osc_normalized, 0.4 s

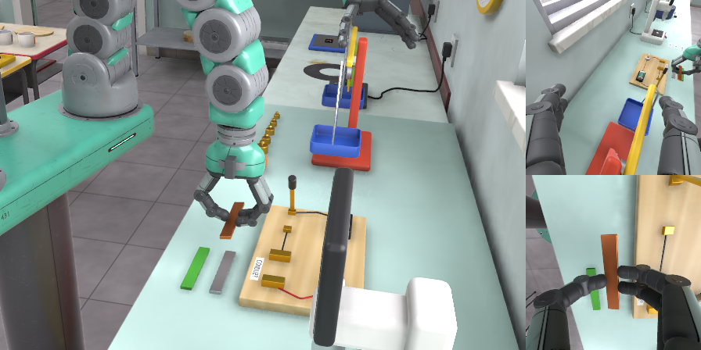R 506 -65 58, 0 1 -100, 98 21 0, 12, tips 0 -16 130, 12 13 131, -12 13 131. L 623 356 283, 48 -65 -58, -82 -58 -2, 126, tips 0 75 145, 12 -74 147, -12 -74 147. Camera 843 -834 574, -32 83 -45, 93 38 5

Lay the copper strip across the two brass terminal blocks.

[0.390, -0.211, 0.003, 0.000, 0.000, 0.000, 1.00, 0.000, 0.000, 0.000, 0.000, 0.000, 0.000, 0.000, 0.000, 0.000, 0.000, 0.000, 0.000, 0.000, 0.000, 0.000, -1.00, 0.000, 0.000, 0.000, 0.000, 0.000, 0.000, 0.000, 0.000, 0.000]
